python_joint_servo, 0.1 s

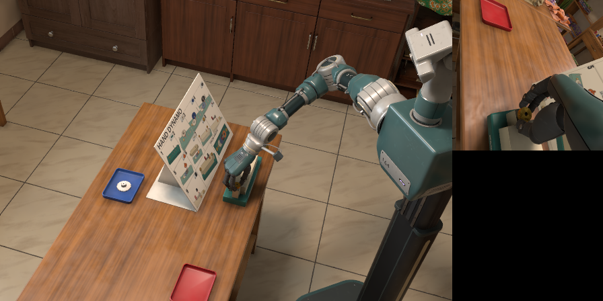R joints -33 64 5 113 49 -37 11, 387 -357 89, 0 -1 -100, 98 22 -1, 17, tips 15 30 124, 24 61 125, 6 62 125, -10 41 58, -21 40 53. Torso joints 804. Base. Camera 969 752 1481, -31 -64 -70, -92 38 6
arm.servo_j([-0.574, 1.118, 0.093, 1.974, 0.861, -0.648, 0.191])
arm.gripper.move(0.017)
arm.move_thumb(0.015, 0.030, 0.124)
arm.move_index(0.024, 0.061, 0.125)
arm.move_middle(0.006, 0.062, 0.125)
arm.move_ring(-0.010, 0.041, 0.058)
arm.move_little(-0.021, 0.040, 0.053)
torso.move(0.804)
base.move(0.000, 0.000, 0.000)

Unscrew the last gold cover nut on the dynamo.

arm.servo_j([-0.554, 1.335, -0.046, 1.897, 1.248, -0.439, -0.178])
arm.gripper.move(0.003)
arm.move_thumb(0.015, 0.040, 0.122)
arm.move_index(0.023, 0.056, 0.124)
arm.move_middle(0.006, 0.059, 0.124)
arm.move_ring(-0.010, 0.041, 0.057)
arm.move_little(-0.021, 0.041, 0.051)
